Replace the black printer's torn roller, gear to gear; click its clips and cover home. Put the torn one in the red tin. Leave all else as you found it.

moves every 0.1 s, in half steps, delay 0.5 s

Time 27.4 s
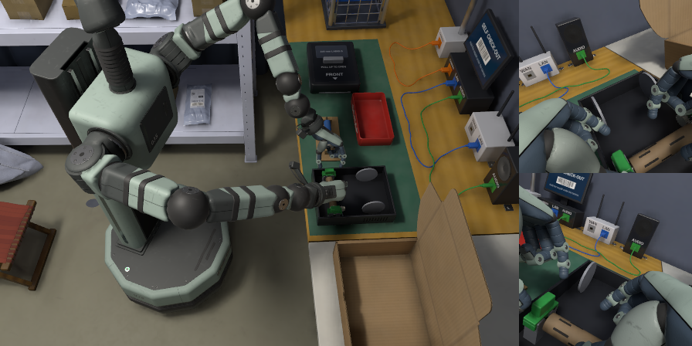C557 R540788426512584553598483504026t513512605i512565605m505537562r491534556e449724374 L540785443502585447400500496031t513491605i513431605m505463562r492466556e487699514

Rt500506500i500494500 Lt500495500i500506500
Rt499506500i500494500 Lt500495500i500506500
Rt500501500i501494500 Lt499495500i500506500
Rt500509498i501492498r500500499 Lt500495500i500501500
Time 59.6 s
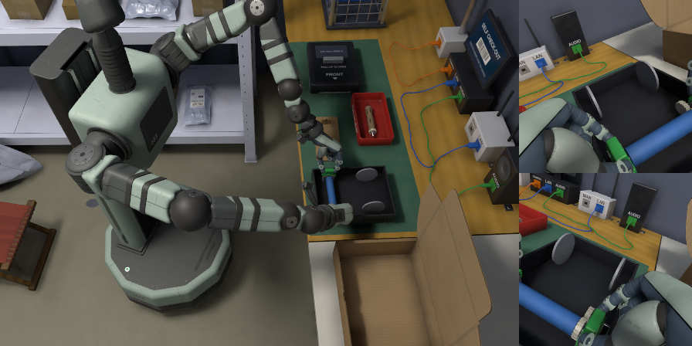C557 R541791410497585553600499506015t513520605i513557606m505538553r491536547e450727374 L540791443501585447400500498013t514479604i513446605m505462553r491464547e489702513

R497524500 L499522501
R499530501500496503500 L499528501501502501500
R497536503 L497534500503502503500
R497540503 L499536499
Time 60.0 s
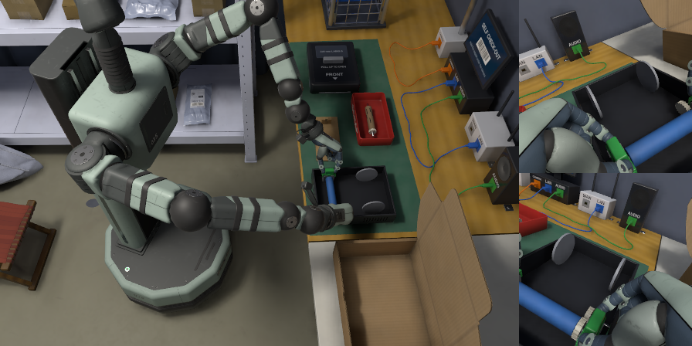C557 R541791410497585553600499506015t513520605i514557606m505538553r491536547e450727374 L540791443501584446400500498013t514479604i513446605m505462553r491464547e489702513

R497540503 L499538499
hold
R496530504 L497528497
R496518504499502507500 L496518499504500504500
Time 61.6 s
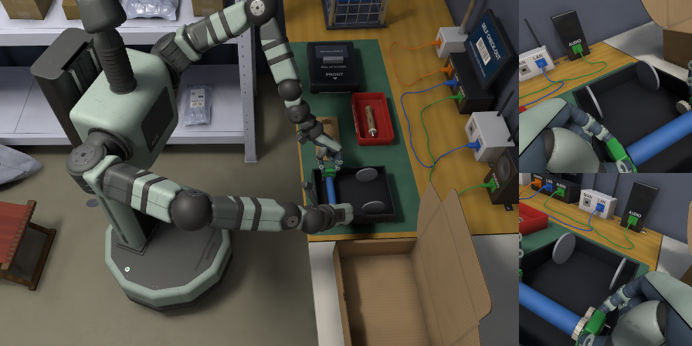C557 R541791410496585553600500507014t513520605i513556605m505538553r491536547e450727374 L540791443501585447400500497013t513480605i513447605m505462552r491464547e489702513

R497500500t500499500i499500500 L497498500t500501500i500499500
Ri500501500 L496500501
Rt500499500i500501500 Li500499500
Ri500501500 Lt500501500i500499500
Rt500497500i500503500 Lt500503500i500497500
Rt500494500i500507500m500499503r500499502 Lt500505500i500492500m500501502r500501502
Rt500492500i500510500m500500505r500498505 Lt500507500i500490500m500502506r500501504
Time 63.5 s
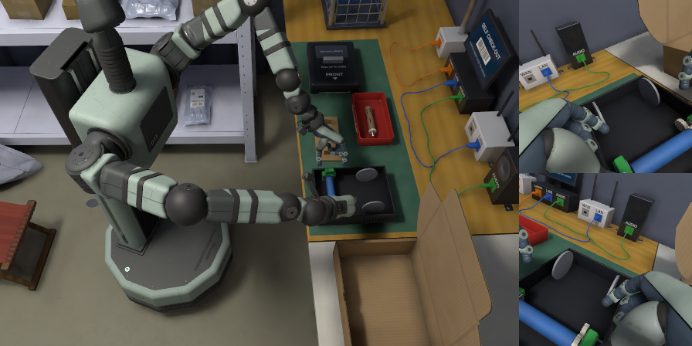C557 R541780410497585553600500507036t513506605i513572605m505537562r492534555e448720374 L539780443501585447400500498036t513494605i513427606m505463562r491466555e485696515

L497498500
R496498501 L497498500
hold
hold
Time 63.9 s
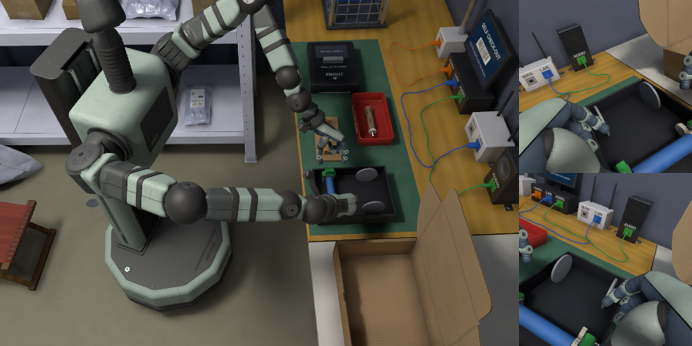C557 R541778410497585553600500507036t513506605i513572605m505537562r492534555e448719374 L540779443501585447400500498036t513494605i513427606m505463563r491466555e485695515

hold
Lt500501500i500499500
Lt500504500i502495500m500499509
Lt500510500i504489500m499492527
Lt500514499i505487499m499468539
Lt500512498i506489498m500449531
Lm501459515
Lm501475502
hold
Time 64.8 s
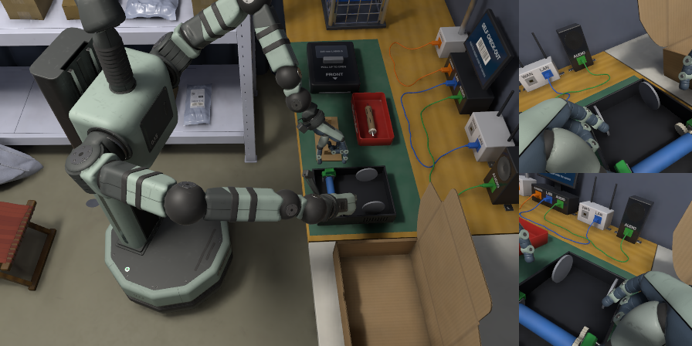C557 R541778410497585553600500507036t513506605i513572605m505537562r492534555e448719374 L540779443501585447400500498043t513498605i514422606m505463574r491466555e485695515

hold
hold
hold
hold
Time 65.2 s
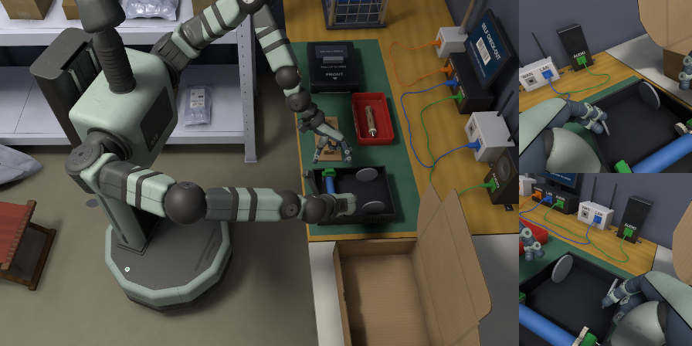C557 R541778410497585553600500507036t513506605i513572605m505537562r492534555e448719374 L540779443501585447400500498080t513510603i520411604m505416606r491466555e485695515

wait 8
R490494482501502496500 L499482507500498500500t500496501i500503501m501501500
R480490461501502490500 L499466518500492500500t500491501i500509501m501504500
R468484438503502483500 L500470548501480501500t500488501i500511501m500508500
R460480424501502479500 L503486579501470501500t500488500i500512500m500510500
R460478418503502477500e442508431 L506498599503464503500t500495500i500506500m500511500
R463480427503500480500 L508500600503462503500t500495500i500506500m500511500
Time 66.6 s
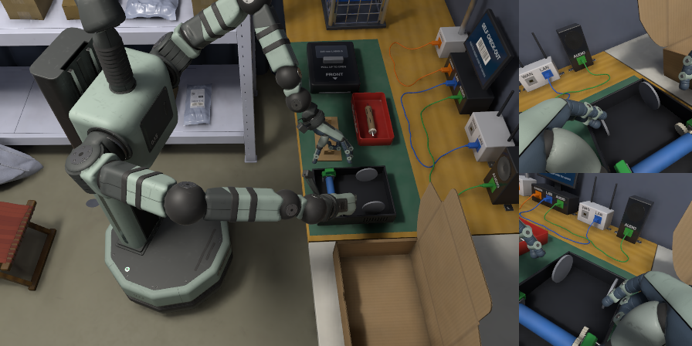C557 R541778410497585553600500507036t513506605i513572605m505537562r492534555e447719373 L540778443501585447400500497080t513510603i520411604m505410605r491466555e484694516

R470486439501500484500 L509500602503460503500t500494500i500503500m500501500
R479490456503500489500 L508498600504460501500t500489500i500505500m500501500r500500499
R489494477 L506498602504460501500t500498500i500502500m500503500r501500500e489498528
R494496494500500497500 L508500600501462501500t500497500i500503500m500504500e492502528
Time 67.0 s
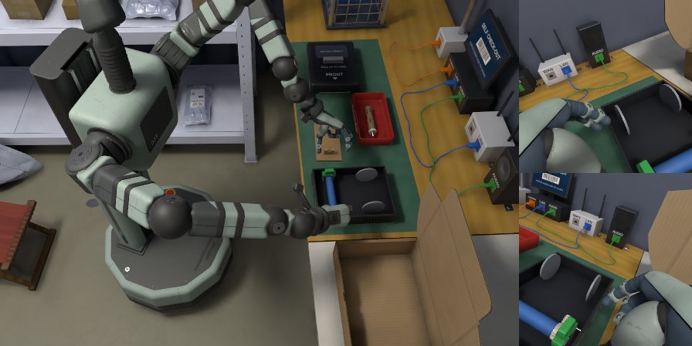C557 R536776399507584554599489505036t513506605i513572605m505537562r492534555e439717363 L540774453507585448401499485065t513498604i520422605m505418605r491466555e481691521

L508500603501460501500t500503500i500500501m500503500r500500501e492500526
L508500600503460503500i500499500
L506498599503462503500t500503500i500499500
L508498600504462501500
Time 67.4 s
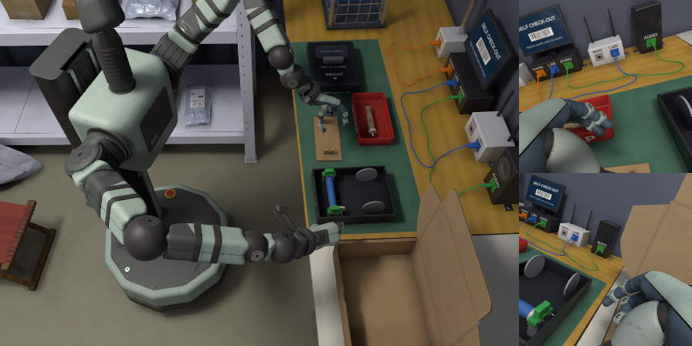C557 R530772386517582555597477504036t513506605i513572605m505537562r492534555e429719353 L543774474520586453409498458051t513491604i520428605m505425605r491466555e477689527

L508498600504460501500
L509498602503460503500
L508498600503460503500
L509498599503462503500
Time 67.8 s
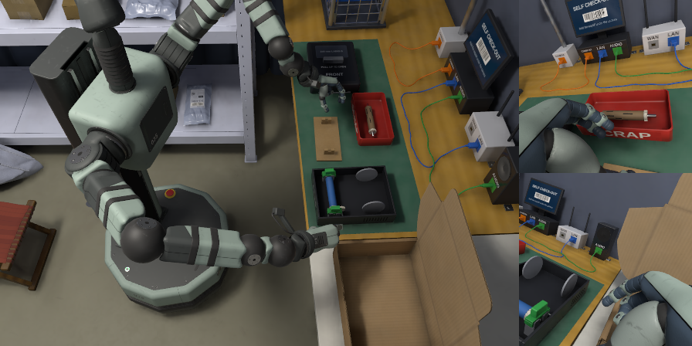C557 R530772385518582555597476504036t513506605i513572605m505537562r492534555e429719352 L545774495531587461425497434048t513490604i520430606m505429605r492466556e475689534

L508498598504462501500
L508498598503460500500
L508498600503460500500
L508500598503462503500
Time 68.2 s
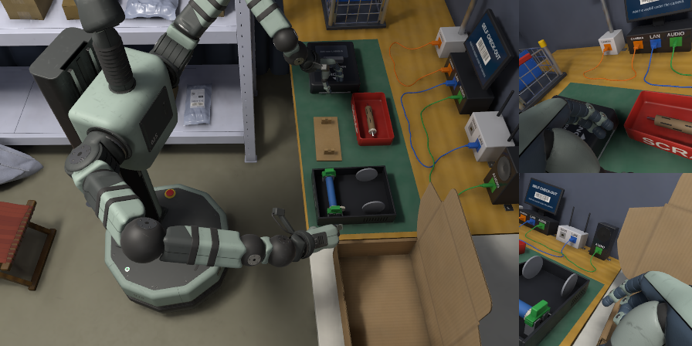C557 R530772385518582555597476504036t513506605i513572605m505537562r492534555e429719353 L547774516538588472446497416050t513492604i520429605m505429605r491466556e473689537

L508500595503462503500e520526503
L508504586503466503500
L505518558501478501500
L500532528501488499500
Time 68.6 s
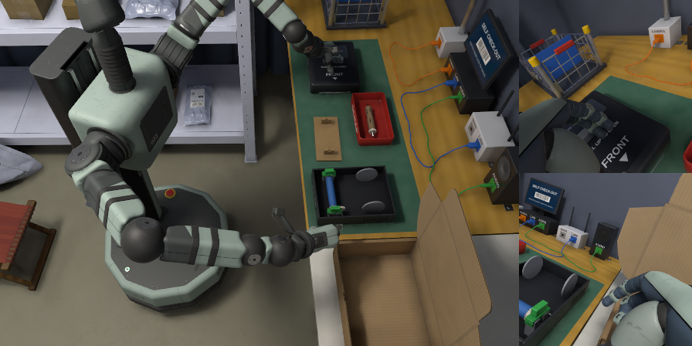C557 R530772385518582555597476504036t513506605i513572605m505537562r492534555e429719353 L549774538543589486472498404050t513492604i520429605m505429605r491466556e474691539

L499524507501496499500
L497508500
hold
hold
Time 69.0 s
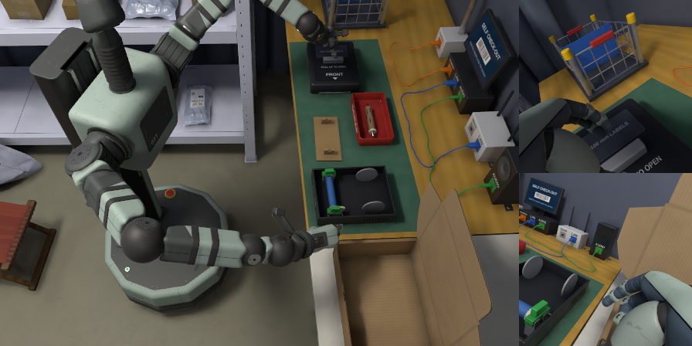C557 R530772385518582555597476504036t513506605i513572605m505537562r492534555e429719353 L552775557543590498498499400050t513492604i520429605m505429605r491466556e477695541

hold
hold
L499498499
L500498497
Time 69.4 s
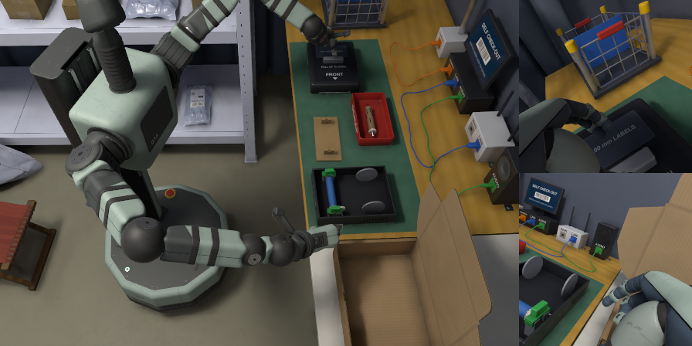C557 R530772385518582555597476504036t513506605i513572605m505537562r492534555e429719353 L552779561543590501503500400050t513492604i520429605m505429605r491466556e479698541

hold
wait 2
L497508500t500496500i500504500m500504500
L496518501500502500500t500495500i500505500m500505500
L496528501500504500500t500495500i500505500m500505500
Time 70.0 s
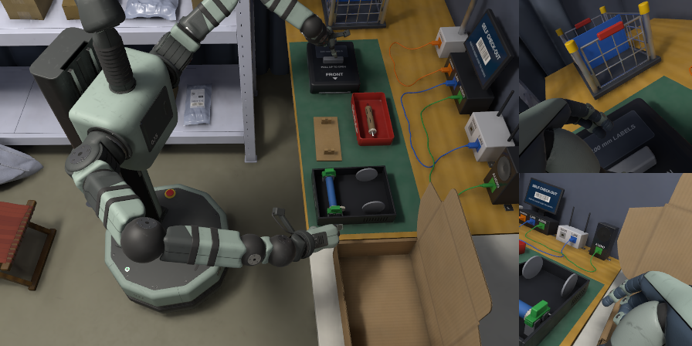C557 R530772385518582555597476504036t513506605i513572605m505537562r492534555e429719353 L552779561543590501503500400050t513492604i520429605m505429605r491466556e479698540

L499534501t500496500i500505500m500505500
L499534501499502499500t500496500i500505500m500505500
L497528500t500496500i500505500m500505500
L497522500t500496500i500505500m500505500
L496516499t500496500i500505500m500505500
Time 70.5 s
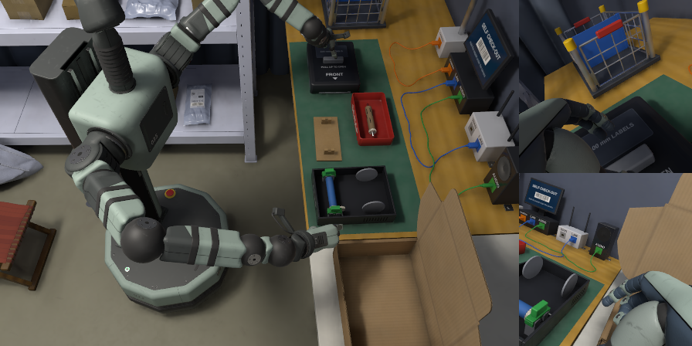C557 R530772385518582555597476504036t513506605i513572605m505537562r492534555e429719353 L552782561543590501502500400043t513488604i520433605m505433605r491466556e480700541

L497508500t500496500i500505500m500505500
Lt500496500i500505500m500505500
Lt500496500i500505500m500505500
Lt500496500i500506500m500505500
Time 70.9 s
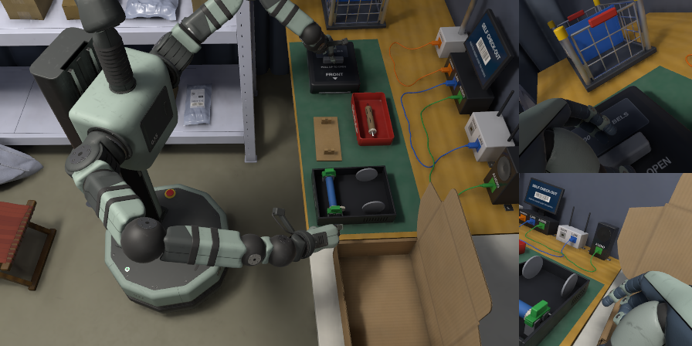C557 R530772385518582555597476504036t513506605i513572605m505537562r492534555e429719353 L552789561544590500501499400032t513484604i520439605m505439605r491466556e482703541

Lt500495500i500506500m500506500
Lt500495500i500506500m500506500
Lt500499499i499502499m500501499
Lt500492498i499504498m500503498r500500499
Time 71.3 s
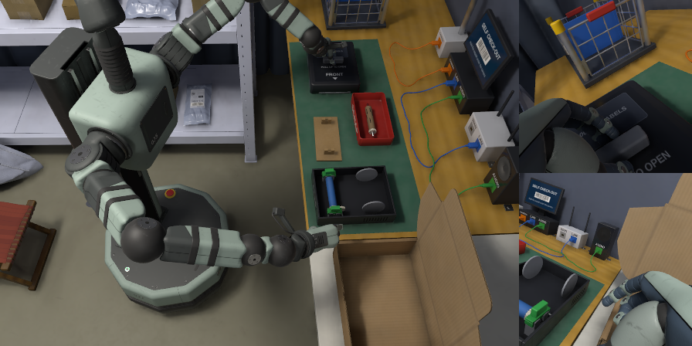C557 R530772385518582555597476504036t513506605i513572605m505537562r492534555e429719353 L552791561544590500501499400021t513479605i520445605m505445605r491466556e482704541

Lt501485495i498506497m499505496r500500497
Lt501481494i498508497m499508496
L497494500
L497474500t502483495i499509497r500500498
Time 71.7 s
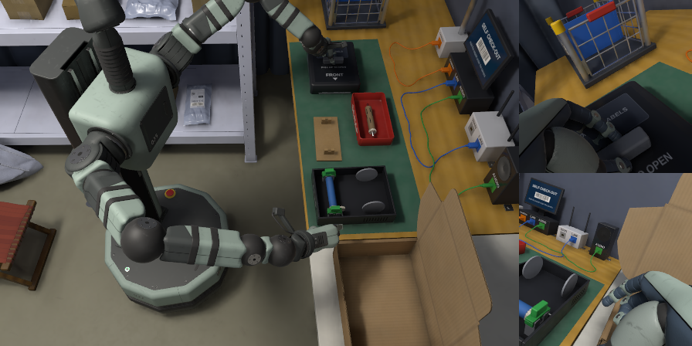C557 R530772385518582555597476504036t513506605i513572605m505537562r492534555e429719353 L552791561544590500501499400015t513477605i521450606m505449606r491466556e482704541

L497448500r500500498
L497416497r500500498
L496398493501502499500
L497396475500508500500r500500498
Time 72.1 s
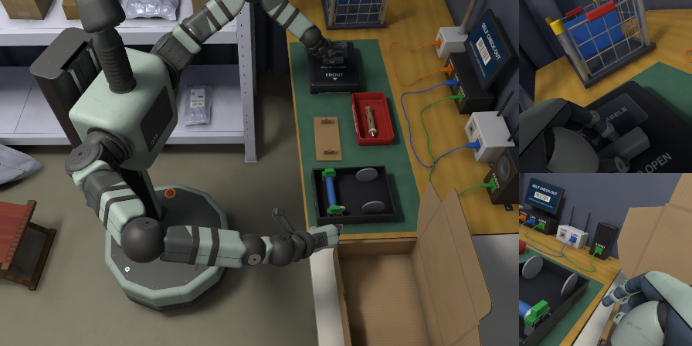C557 R530772385518582555597476504036t513506605i513572605m505537562r492534555e429719353 L552791561544590500501499400013t512476604i519450605m505450605r492466553e482704541

L498410453500516500500
L500444424500526500500
L499474401500532500500r500499498
L501494391500536500500
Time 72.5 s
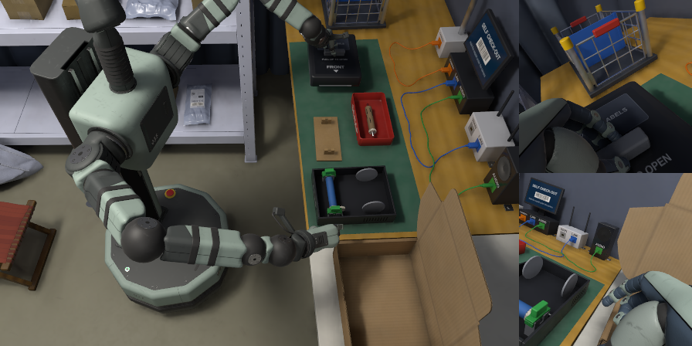C557 R530772385518582555597476504036t513506605i513572605m505537562r492534555e429719352 L552779561544590500500499400013t512476604i520450605m505450605r492466551e479699541

L499498390499536499500
L499498390497536500500
L498498391497538500500m500507497r500499499
L499498390499538499500e510498476
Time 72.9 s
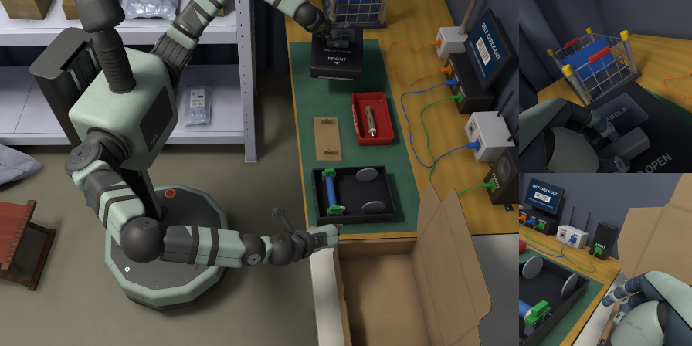C557 R530772385518582555597476504036t513506605i513572605m505537562r492534555e429719353 L552764549543590494487500401013t512476604i520450605m505450605r492466549e472689539

L499498393499536499500
L501498391497536500500
L501498391497536500500
L501498391497538500500
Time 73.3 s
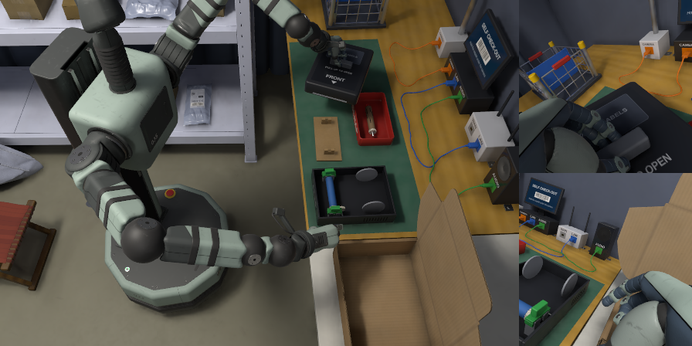C557 R530772385518582555597476504036t513506605i513572605m505537562r492534555e429719353 L553764526540590482462499408013t512476604i520450605m505450605r491465548e472686534

L501498391499538499500
R497498500 L501498391499536499500
L501498391499536499500
L501498391497538500500
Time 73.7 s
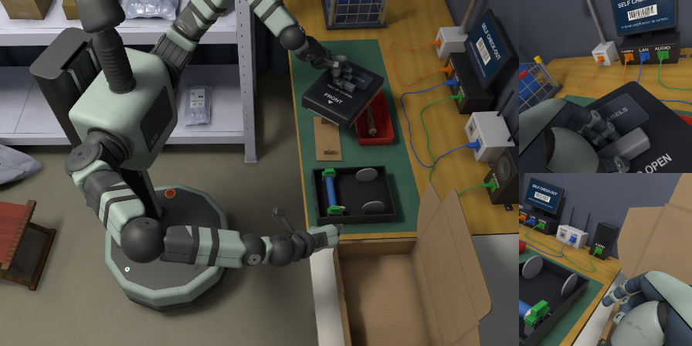C557 R530772385518582555597476504036t513506605i513572605m505537562r492534555e429719353 L553764503535589471439498421013t512476604i520450605m505450605r491464547e473685529

L501498391497538500500
L502498393499536499500
L501498391499536499500
L501498391497536500500
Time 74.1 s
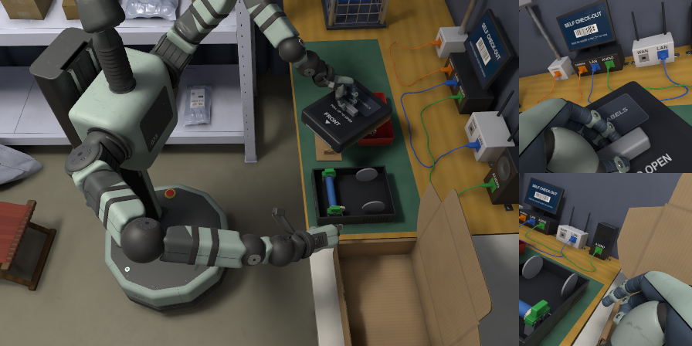C557 R530772385518582555597476504036t513506605i513572605m505537562r492534555e429719352 L553764480526589463420498440013t512476604i520450605m505450605r491464547e476685521

L502498393497536500500
L502502398499534499500
L501508405499532499500
L500522435497522500500
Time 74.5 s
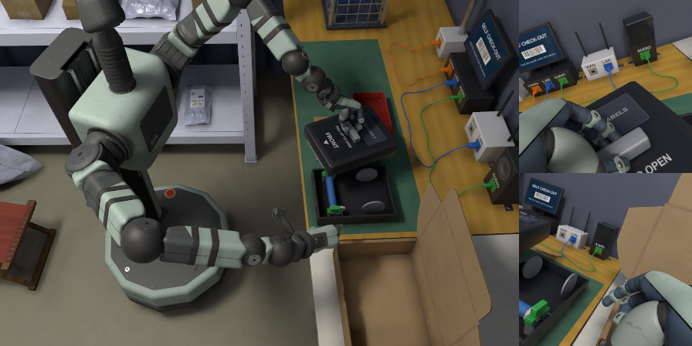C557 R530772385518582555597476504036t513506605i513572605m505537562r492534555e429719352 L554764456516589456407498463013t512476604i520450605m505450605r491464547e479687512

L498534470497512500500
L499526496
L499508504500500500500
hold
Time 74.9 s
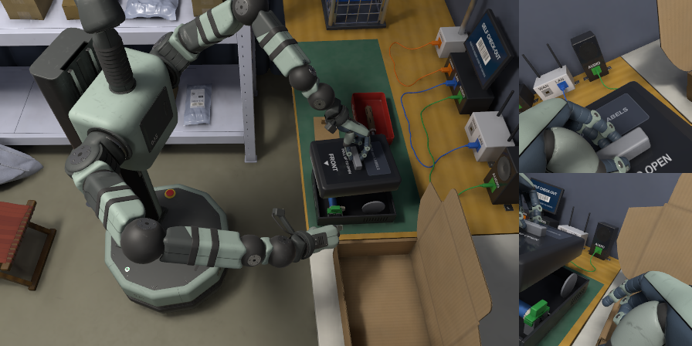C557 R530772385518582555597476504036t513506605i513572605m505537562r492534555e428719352 L554765434504588453401498488013t512476604i520450605m505450605r491464547e482692501

hold
hold
hold
L499498504
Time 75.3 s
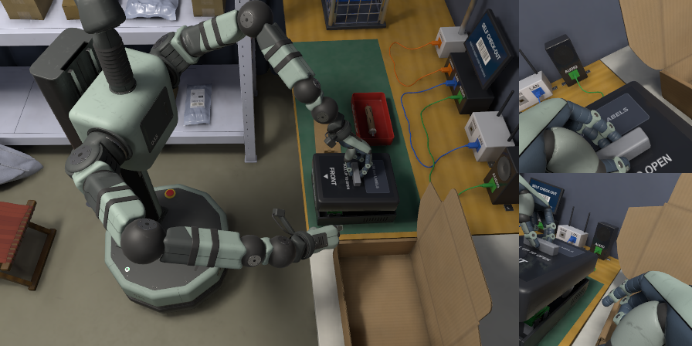C557 R530772385518581555597476504036t513506605i513572605m505537562r492534555e428719352 L554770427500588452400498496013t512476604i520450605m505450605r491464547e485697496

hold
L499496504
hold
hold
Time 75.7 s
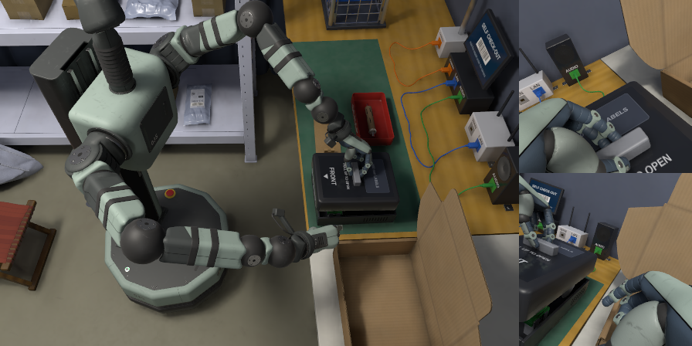C557 R530772384518581555597476504036t513506605i513572605m505537562r492534555e428719352 L554770427500588453400497495013t512476604i520450605m505450605r491464547e485697496

hold
L503508503499498499500
L506516503497494500500
L503522503
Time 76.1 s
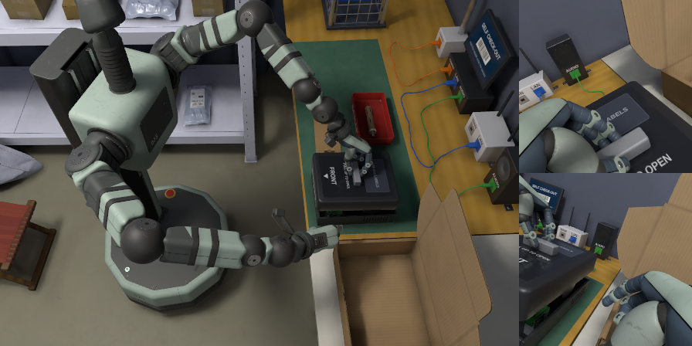C557 R530772385518581555597476504036t513506605i513572605m505537562r492534555e428719352 L554770428500588453400497495013t512476604i520450605m505450605r491464547e485697496

L500518503t503483495r500499500
L499518501
L499514501
L499512501
L497510503
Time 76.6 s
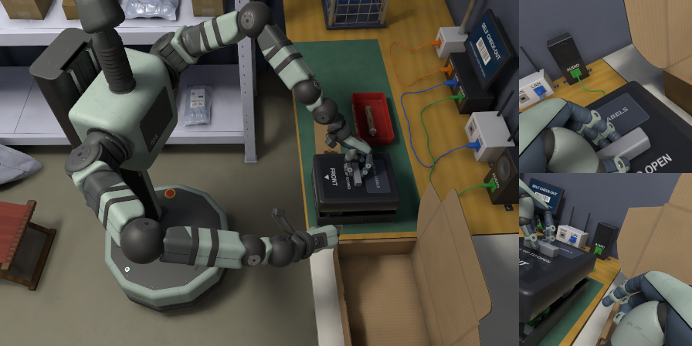C557 R530772385518581555597476504036t513506605i513572605m505537562r492534555e428719352 L555772428501588452400498494013t512476604i520450605m505450605r491464547e486698496

L499506504
L500500506
L504498510
L506496514
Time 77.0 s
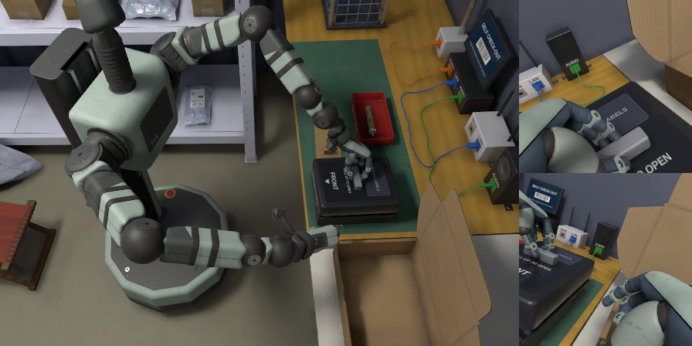C557 R530772385518581555597476504036t513506605i513572605m505537562r492534555e428719352 L556776428501587452400497493013t513475604i520450605m505450605r491464547e487701495

L504500510503500497500
L499502504506500497500
L497506500507498496500
L499508499506500497500
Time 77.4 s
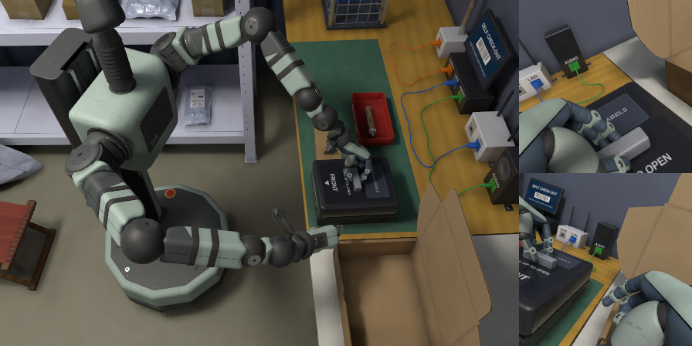C557 R530772385518581555597476504036t513506605i513572605m505537562r492534555e428719352 L556778428501588452400497493013t513475604i520450605m505450605r491464547e487701495

L497508497
L496504499
L497502500501500499500t502482494m500506498
hold
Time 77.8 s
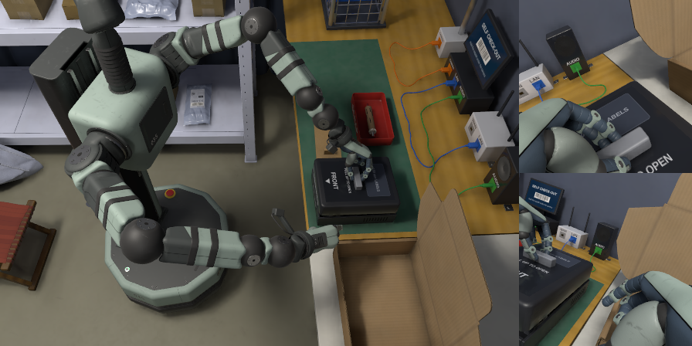C557 R530772384518581555597476504036t513506605i513572605m505537562r492534555e428719352 L556778429502589454400499493013t513476605i520451605m505450605r491464547e487701494

hold
hold
L499510501t503478492i498511496m499508497
L499516501t503477491m499509496
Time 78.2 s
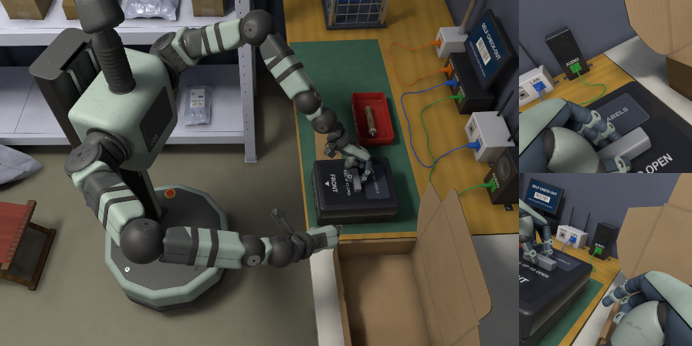C557 R530772385518581555597476504036t513506605i513572605m505537562r492534555e429719352 L556779428503589455400500493013t513476605i520451605m505450605r491464547e487702493

L497524503
L497532503
L497536503
L497540503t502478492m499510496
L497542503
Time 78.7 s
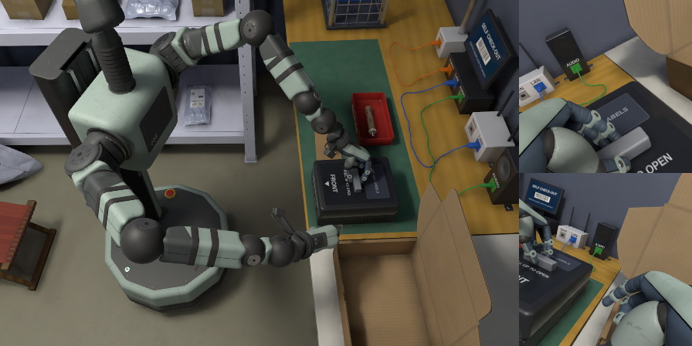C557 R530772385518581555597476504036t513506605i513572605m505537562r492534555e429719352 L556779428504590456400501493012t513476604i520451605m505450605r491464547e487702492

hold
L497530503
L497518503
L496508501
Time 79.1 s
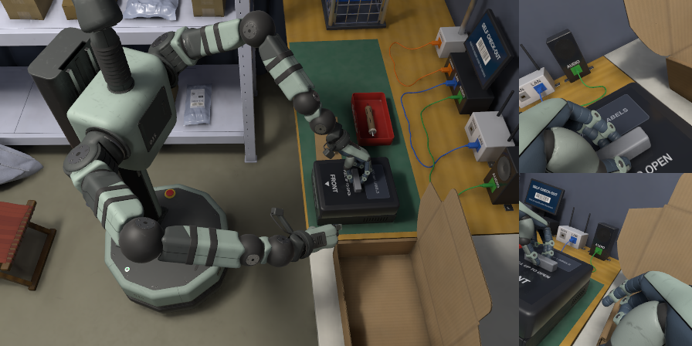C557 R529772385518581555597476504036t513506605i513572605m505537562r492534555e429719353 L556780428505589455400503493012t514476604i520451605m505451604r491464547e488703492

L496498501
L496494501
L496490501
L496488501
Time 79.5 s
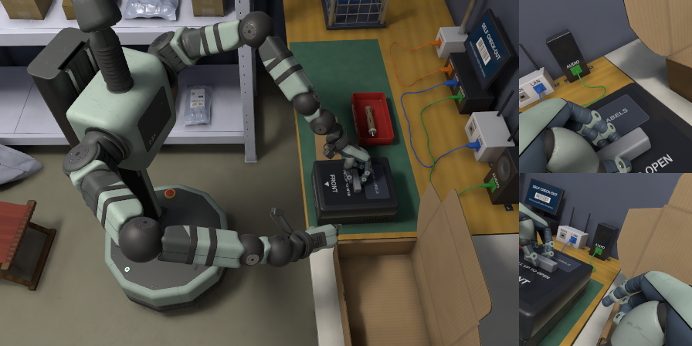C557 R529772385518581555597476504036t513506605i513572605m505537562r492534555e429719353 L556780428505589454400503493012t513477604i520452605m505452603r491464547e488703492

L497488503
hold
hold
L497494503t501488497i499506498m500505498
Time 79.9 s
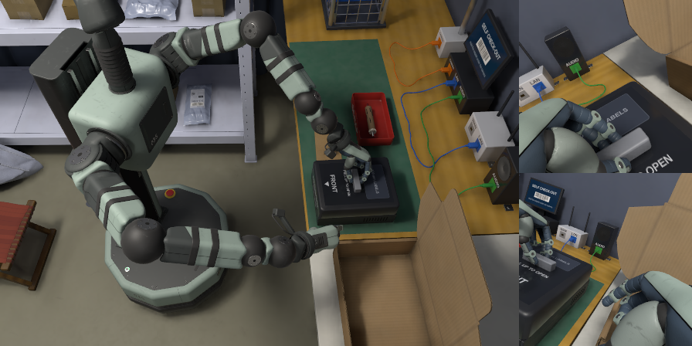C557 R530772384518581555597476504036t513506605i513572605m505537562r492534555e429719353 L556780428503590456400501493012t513477604i520452605m504451604r491464547e487702492

L497496503t501500500i500501500m500501500
Lt500501500i500499500m500499500
hold
Lt500500499i500499499m500499499
Lt500501500i500499500
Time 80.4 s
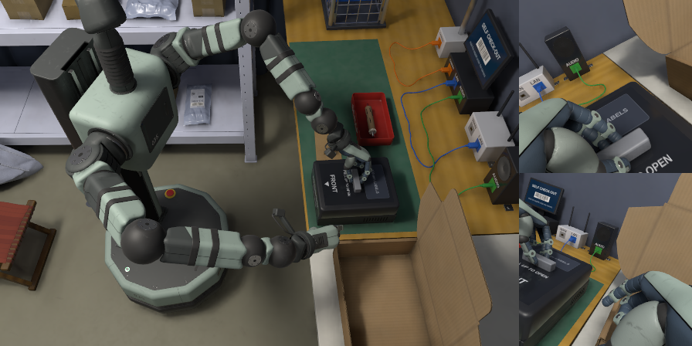C557 R530772384518581555597476504036t513506605i513572605m505537562r492534555e428719352 L556779428504590456400501493013t512477604i520451605m504451605r491464547e487701492

Lt500504500i500495500m500495500
Lt500507500i500490500m500491500r500501504
L497498503t500509500i500488500m501488500
L497494503t500510500i500487500m501488500r500501504
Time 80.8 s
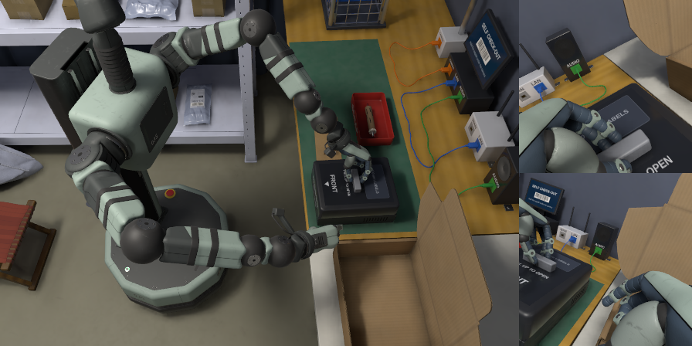C557 R530772385518581555597476504036t513506605i513572605m505537562r492534555e428719352 L556779428504590456400501493017t512479604i520449605m504449605r491464547e487701493

L497478503t500510500i499488500m501488500r500501504
L494464511t500511500i499489500m500488500r500501504
L480470540496502496500i500491500m500491500r500501504
L467486571494502492500
L460498589493502490500t501501500e495478591
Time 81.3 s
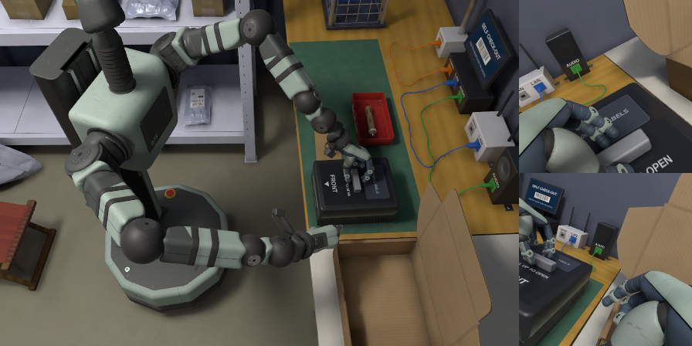C557 R530772385518581555597476504036t513506605i513572605m505537562r492534555e428719352 L556779428504590456400501493032t512485604i520440605m504440605r492464550e487701493

L458500594493502490500
L458502594493502490500
L458500591493502490500
L460498587493502490500
